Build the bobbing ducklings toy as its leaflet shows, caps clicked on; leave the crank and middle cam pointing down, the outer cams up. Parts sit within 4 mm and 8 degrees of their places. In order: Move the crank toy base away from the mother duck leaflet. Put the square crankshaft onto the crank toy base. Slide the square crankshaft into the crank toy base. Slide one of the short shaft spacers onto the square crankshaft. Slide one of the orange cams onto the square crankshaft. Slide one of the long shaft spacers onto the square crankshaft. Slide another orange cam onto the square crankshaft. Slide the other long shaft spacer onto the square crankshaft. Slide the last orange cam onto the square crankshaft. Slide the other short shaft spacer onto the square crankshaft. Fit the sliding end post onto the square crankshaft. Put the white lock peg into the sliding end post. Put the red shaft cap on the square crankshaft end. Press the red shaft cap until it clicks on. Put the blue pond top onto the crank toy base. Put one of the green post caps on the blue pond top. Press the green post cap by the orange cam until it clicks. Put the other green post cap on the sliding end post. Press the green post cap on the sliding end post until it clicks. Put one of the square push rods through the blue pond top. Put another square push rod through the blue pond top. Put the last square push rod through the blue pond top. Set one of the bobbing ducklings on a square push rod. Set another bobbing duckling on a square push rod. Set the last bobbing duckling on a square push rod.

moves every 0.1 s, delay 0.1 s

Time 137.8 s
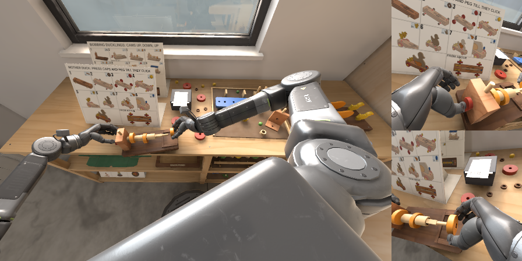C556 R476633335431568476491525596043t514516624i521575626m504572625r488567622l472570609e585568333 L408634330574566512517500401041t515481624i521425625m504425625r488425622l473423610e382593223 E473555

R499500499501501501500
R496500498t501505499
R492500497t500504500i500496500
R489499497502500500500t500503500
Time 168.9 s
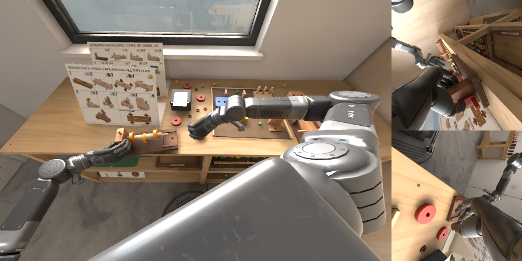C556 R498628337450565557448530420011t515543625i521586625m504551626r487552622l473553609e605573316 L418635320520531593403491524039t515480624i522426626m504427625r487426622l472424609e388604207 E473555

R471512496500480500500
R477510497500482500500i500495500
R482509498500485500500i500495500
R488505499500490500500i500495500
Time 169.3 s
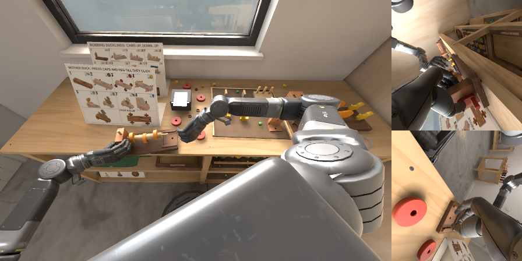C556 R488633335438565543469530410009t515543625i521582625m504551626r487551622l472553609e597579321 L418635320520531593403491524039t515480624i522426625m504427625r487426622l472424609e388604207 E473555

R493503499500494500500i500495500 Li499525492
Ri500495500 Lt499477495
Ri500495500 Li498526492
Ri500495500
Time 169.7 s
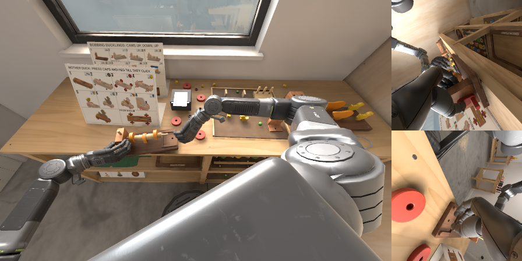C556 R484635335433565536478530407006t515543625i521576626m504551626r487551622l472553609e592582323 L418635320520531593403491524039t515480624i522426625m504427625r487426622l472424609e388604207 E473555

Ri500494500 Li499526492
Ri500494500
Ri500494500
Ri500494500
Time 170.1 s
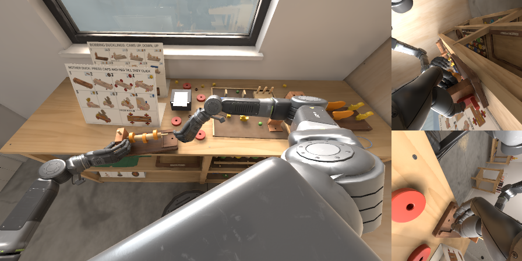C556 R484635335433565537478530407002t515543625i521569626m504551626r487551622l472553609e593582323 L418635320520531593403491524039t514480625i520426625m504427625r487426622l472424609e388604207 E473555

R501499499i500494500
Ri500494500
R501499500i500494500 Lt501477495
Ri500494500
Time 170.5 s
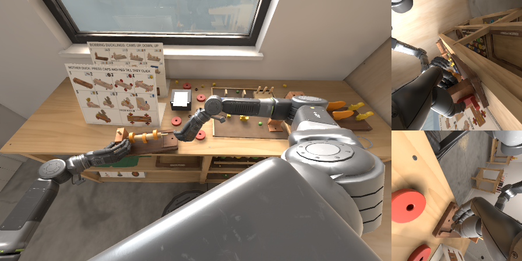C556 R485635334434565537478530407000t515543625i521561626m504551626r487551622l472553609e593581323 L418635320520531593403491524039t514480625i520426625m504427625r487426622l472424609e388604207 E473555

Ri500494500
Ri500494500 Lt501476495
R501496499500502500500i500495499 Li500526491
R503491499500504500500t501512495i500493497m500496498
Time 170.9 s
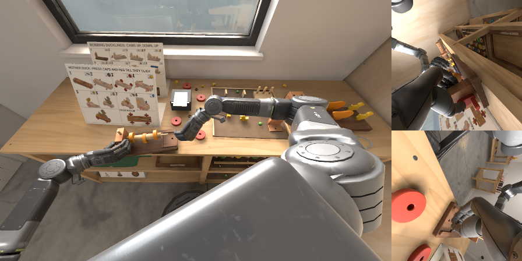C556 R485635335433565537478530407000t515542625i521555626m504551626r487551622l472553609e593581323 L418635320520531593403491524039t515480625i520426625m504427625r487426622l472424609e388604207 E473555

R508480500499508500500t502522491i499489495m501494497
R514471502498512499500t502522491
R521464503497516499500t501509496i500499499m500504500r500508502l498507502
R527461503496518500500t500479503i501520503m499523503r499522503l497525503 Lt501476494i500526492
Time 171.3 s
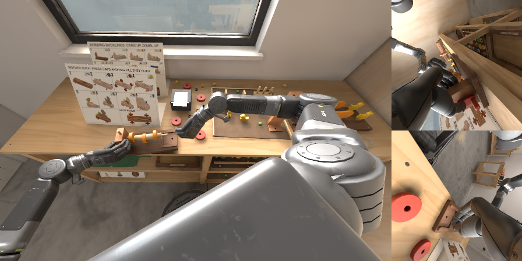C556 R488628335438566543468529410000t515546623i521554625m504550625r487551622l472553609e597577321 L418635320520531593403491524039t515481625i520427625m504427625r487426622l472424609e388604207 E473555

R533461504496519500500t500454502i501534502m499543502r499540501l498538499
R538463505496519500500t500451501i501538500m500542500r500539498l501532497
R543468507496519500500t500465498i500527497r501526497l501518496 Lt500475494
R545472508497519500500l502511496
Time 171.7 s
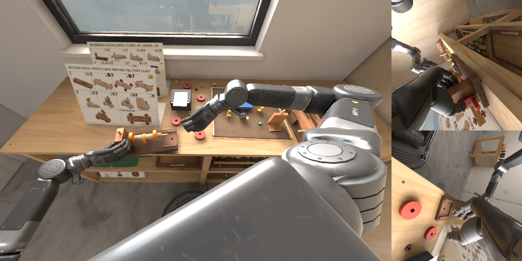C556 R502612337451569554446524420060t515511627i522584628m503587628r486587624l470588610e610564314 L418635320520530593403491524039t515481625i521427625m504427625r487426622l472424609e388604207 E473555

R548476509497519499500t500495499r501503499
R549479509497518499500l502505498
R552482509496518500500e520459453
R552485509497517500500 Lt500475493
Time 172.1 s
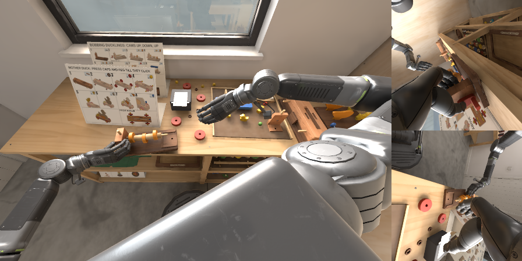C556 R525602342469572562424521438087t515496624i522597625m504597626r487598621l472597606e624542293 L417635320520530593403491523039t515481625i521427625m504427625r487426622l472424609e388604207 E473555

R553489510497517500500
R553492511497517499500 Lt500474493
R554494511497518499500
R553497511497517499500
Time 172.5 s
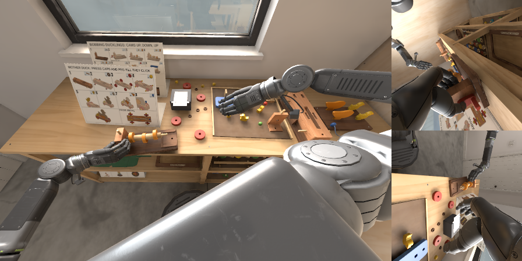C556 R547597346485575564411518457087t515496624i522598625m504598626r487598621l472598606e628531275 L417635320520530593403491524039t515481625i521427625m504427625r487426622l472424609e388603207 E473555

R554500511497517499500
R553503511496518499500 Li499525492
R553507511496518499500 Lt500473493
R552510511496518499500
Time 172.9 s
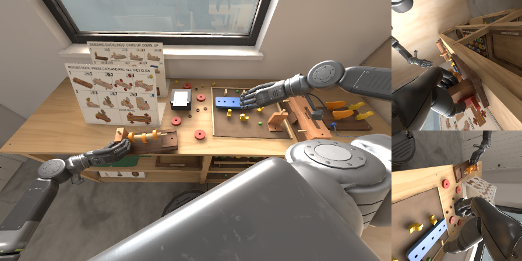C556 R570598350501578562404517480087t515496624i522598625m504598626r487598621l472598606e628528265 L417635320520530593403491524039t515481625i521427625m504427625r487426622l472424609e388603207 E473555

R551514511497518499500
R550517510497517499500
R549523510498514500500
R545527509498510500500e503511504 Lt499473493i500525493
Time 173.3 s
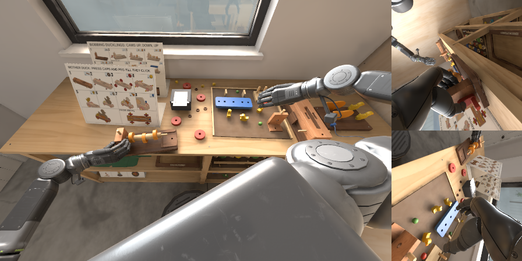C556 R592605354516581556402517503087t515496624i522598625m504598626r487598621l472598606e629530262 L417635320520531593403491524039t515481625i521427625m504427625r487426622l472424609e388603207 E473555

R539532508499506499500
R533534507499503499500
R526534506
R518529504 Li498524492
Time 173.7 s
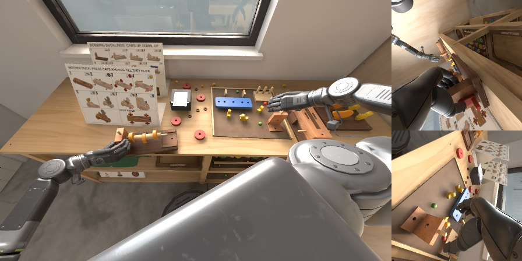C556 R606617357520582554402517510087t515496624i522598625m504598626r487598621l472598606e630535265 L417635320520530593403491524039t515481625i523427626m504427625r487426622l472424609e388604207 E473555

R510521502
R505512501
R501505500
R500501500
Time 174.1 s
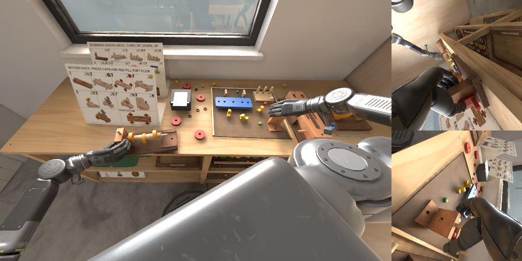C556 R612626358520582554402517510087t515496624i522598625m504598626r487598621l472598606e630541268 L417635320520531593403491524039t515481625i522428625m504427625r487426622l472424609e388604207 E473555

R499500500 Lt498473493
hold
hold
hold
Li498523492
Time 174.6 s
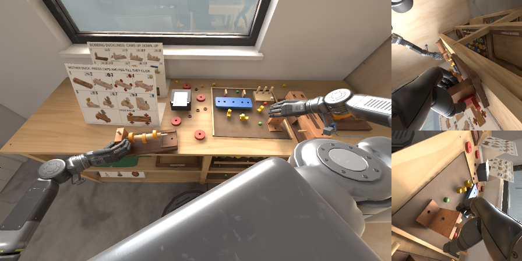C556 R612627359520582554402518510087t515496624i522598625m504598626r487598621l472598606e630542268 L417635320520531593403491524039t515481625i522428625m504427625r487426622l472424609e388604207 E473555

R498498500
Li499523493
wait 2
R499505500 Li500523493
R499512501
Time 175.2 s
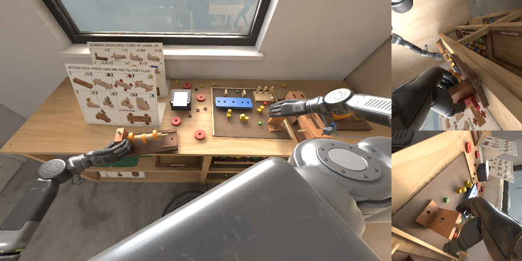C556 R612627358520582554402518510087t515496624i522598625m504598626r487598621l472598606e630542268 L417635320520531593403491524039t514481625i520427625m504427625r487426622l472424609e388604207 E473555

R499520501500501500500
R500524502
R500520501
R499513501t500504500i499496500m500498499r500497500l500499500
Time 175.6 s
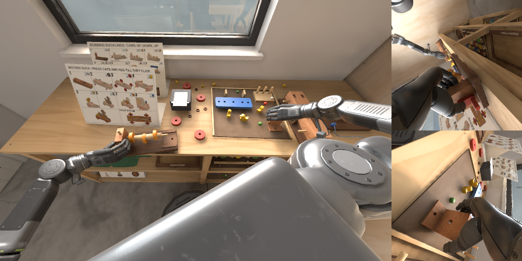C556 R612635359521582553402517511087t515496624i522598625m504598626r487598621l472598606e630545271 L417635320520531593403491524039t514481625i520427625m504427625r487426622l472424609e388604207 E473555

R499507499t500506500i499494500m500496499r500494500l500498501 Lt500473493
R499503499t500506500m500496500
R499500500t500506500i500494500m500495500r500494500l500503499
Rt500506500i500494500m500495500r500494500l500499500 Lt500474493
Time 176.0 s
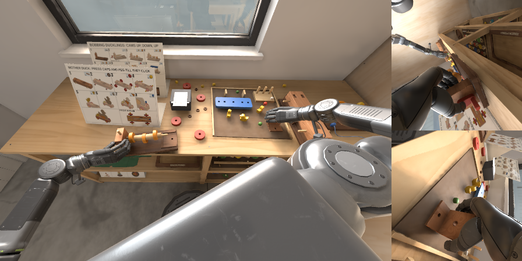C556 R612638359521582553402517511076t515502624i521592625m504594625r488592621l472597606e630547272 L417635320520531593403491524039t514481625i520427625m504427625r487426622l472424609e388604207 E473555

R499499500t500506500i500494500m500495500r500494500l500496502 Li500523493
Rt500501500i500499500m500495500r500495500
Rm500495500r500495500l500495502
Rm500495500r500495500l500496501
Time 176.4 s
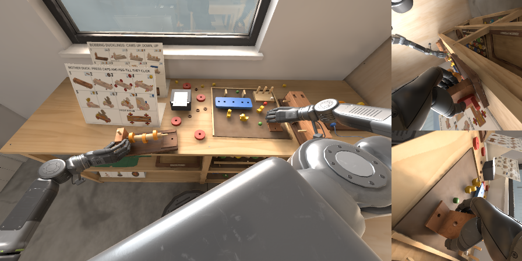C556 R612639359521582553402517511069t515504624i521589625m504587625r488585621l472593608e630547272 L417635320520531593403491524039t515481625i521427625m504427625r487426622l472424609e388604207 E473555

Rt500501500m500500501r500498500l500495501
Rt500513500i500493500m500498500l500494500
Rt501525498i500487500m500496499
Rt502532496i500483499m500492498 Lt499474494i500522493
